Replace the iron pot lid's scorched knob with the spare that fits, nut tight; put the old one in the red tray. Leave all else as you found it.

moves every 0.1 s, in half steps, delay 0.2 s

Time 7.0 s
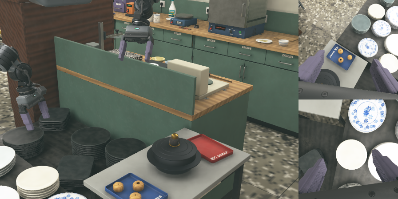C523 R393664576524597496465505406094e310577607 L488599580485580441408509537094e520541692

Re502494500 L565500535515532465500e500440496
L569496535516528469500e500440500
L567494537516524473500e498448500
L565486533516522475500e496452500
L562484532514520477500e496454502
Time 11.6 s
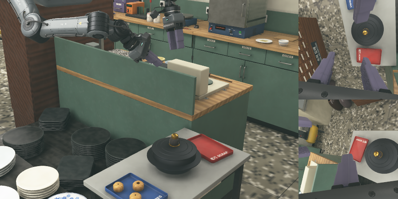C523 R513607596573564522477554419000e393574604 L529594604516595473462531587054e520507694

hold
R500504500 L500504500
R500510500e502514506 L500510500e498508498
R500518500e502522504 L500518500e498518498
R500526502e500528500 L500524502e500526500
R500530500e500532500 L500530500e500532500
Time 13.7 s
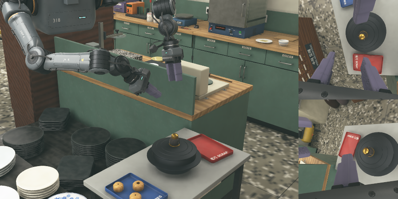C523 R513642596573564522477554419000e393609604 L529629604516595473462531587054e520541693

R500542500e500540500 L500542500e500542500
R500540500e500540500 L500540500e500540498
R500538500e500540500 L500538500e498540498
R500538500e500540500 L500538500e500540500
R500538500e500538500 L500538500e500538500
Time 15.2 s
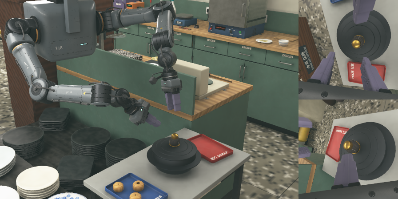C523 R513675596573564522477554419000e393642605 L529662604516595473462531587054e520574693

R500540500e500540500 L500540500e500540498
R500542500e500540500 L500542500e500540498
R500540500e500540500 L500540500e500540498
R500536500e500538498 L500536502e500538500
R500530500e500538498 L500532500e500536500
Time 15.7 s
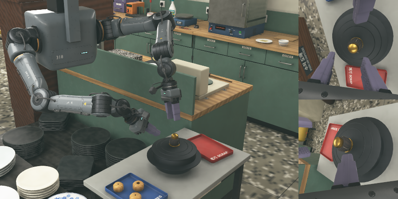C523 R513686596573564522477554419000e393653605 L529673604516595473462531587054e520585693

R500524500e502534498 L500526500e498530500
R500518500e502522500 L500518500e498520500
R500512500e500510500 L500510500e500512498
hold
hold
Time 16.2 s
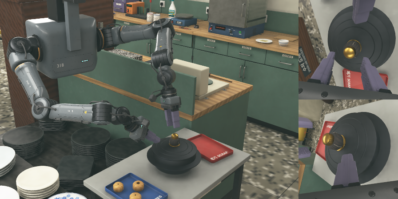C523 R513694596573564522477554419000e393662604 L529681604516595473462531587054e520594694

hold
R502518502 L502506500506500502496
R504534506 L502510498512500505500
R502534506 L504516496517500509500
R500526504 L504520496521500513500
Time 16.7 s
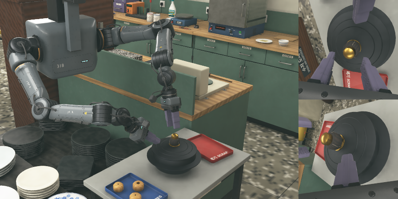C523 R513696596573564522477554419000e393663604 L529681604515596475462529588054e519594692

R500520500 L504520494525500514500
R498516500 L504518494525500512500
R498514500 L502520494517500511500
L502526498511500507500
R498514500498500502500 L502526502506500502500
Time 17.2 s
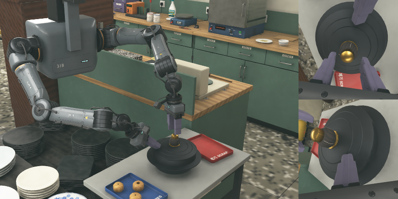C523 R513701597574564522477555419000e392665606 L530686603504600495460506592050e507599676

L500522500
L502514500
hold
L500500500500500500500
L500500502500500500460
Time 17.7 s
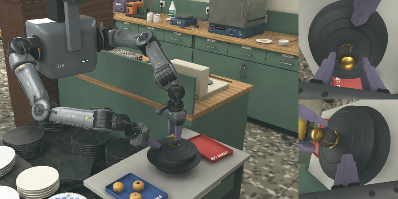C523 R513701597574564522478554419000e392665606 L530692602501600500460500592050e501605670

L500502502500500500460
L500502500500500500460
L500500500500500500460
L498500500500500500471
hold
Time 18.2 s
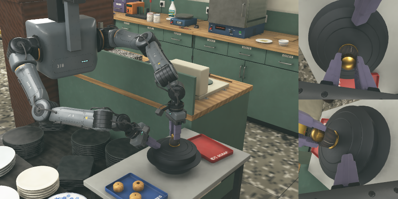C523 R513701597574564522478554419000e392665606 L531692602501600500460500592028e501606670

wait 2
L500500500500488500500
R498516500 L500500500500474500500
L500500500500456500500
R498518500 L500500500500440500500
L500500500500418500500e498506496
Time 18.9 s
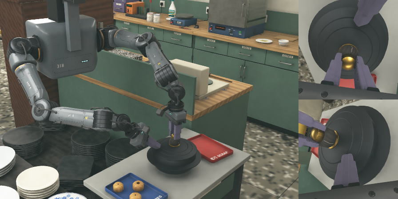C523 R513701597574564522478554419000e392665606 L531692602501600500452500588028e501606669

L500500500498400500500
L500500500498392500500e500504502
L500500500500392498500e500494498
L500500500500392498500
L500500500500390498500e500502498
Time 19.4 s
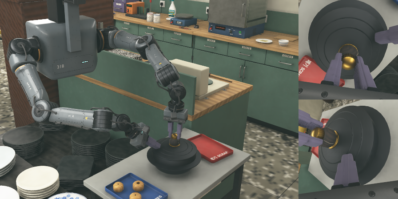C523 R513701597574563522478554419000e392665606 L531692602500600500403500526028e500609669

L500500500500390498500e502496500
L500500500500392498500e504496500
L500500500500392498500e504498500
L500500500500390498500e502496502
L500500500500390498500
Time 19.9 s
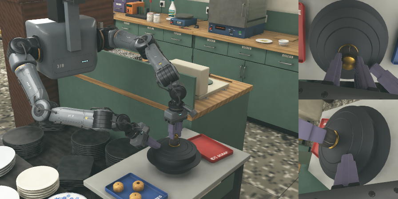C523 R513701597574563522478554419000e392665606 L531692602500600500429500430028e500608668

L500500500500390498500e496502500
L500500500500392498500e502498500
L500500502500392498500e500498502
L500500500500390498500e498500498
L500500500500390498500e500498498
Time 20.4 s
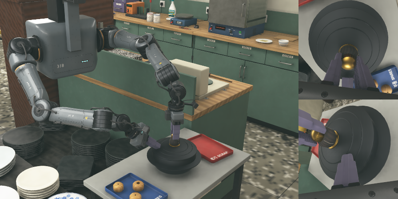C523 R513701597574563522478554419000e392665606 L531692602500600500524500403028e500608669

L500500500500392498500e502496500
L500500500498390498500e504500504
L500500500498390498500e504498504
L500500500500390498500e504494500
L500500500500392498500
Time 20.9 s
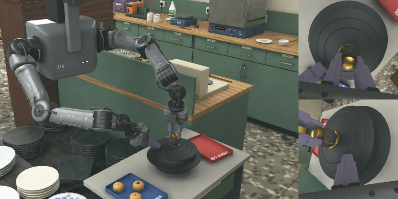C523 R513701597574563522478554419000e392665606 L531692602500600501596500472028e500608669

L500500500500392498500e502498500
L500500500500390498500
L500500500500396498511e500502498
L500500500500430498500
L500500502500476498500
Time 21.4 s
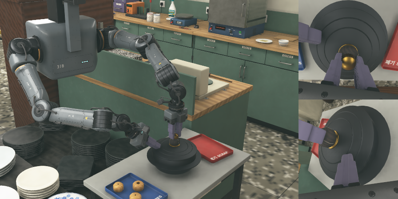C523 R513701597574563522478554419000e392665606 L531692602500600500573500569028e500609669

L500500500500534498500
L500500500502580500500
L500500502502598500500
L498500500500602500500
L500502502500602500500
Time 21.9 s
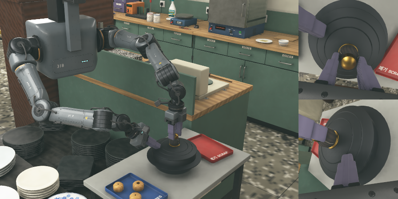C523 R513701597574563522478554419000e392665606 L531692602500600501572499569039e500607669

L500500502500602502500e498490502
L500500502502602502500e500500498
L500500500500602500500e498500500
L498502500500602500500e498502500
L500500502500602500500e500498502
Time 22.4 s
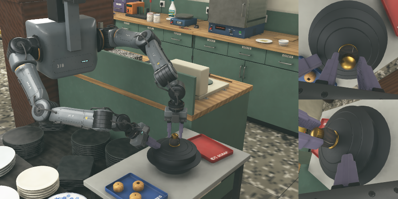C523 R513701597574563522478554419000e392665606 L531692602500600500598500479039e501604670

L500502502500602500500e500500502
L500500502500602500500
L498500500502602500500e500500498
L500500502502602500500e496506496
L498504502502604502500e500504498
